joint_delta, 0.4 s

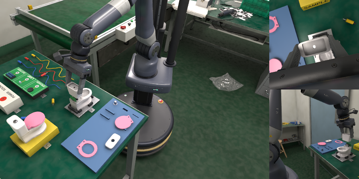R joints 33 21 87 4 50 -10, 483 -261 952, 34 -16 -92, -42 -91 0, 63. Torso joints 385. Base. Camera 1012 57 1513, -71 -8 -69, -17 98 6

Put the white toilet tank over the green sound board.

R520527528519443457490 B500500500
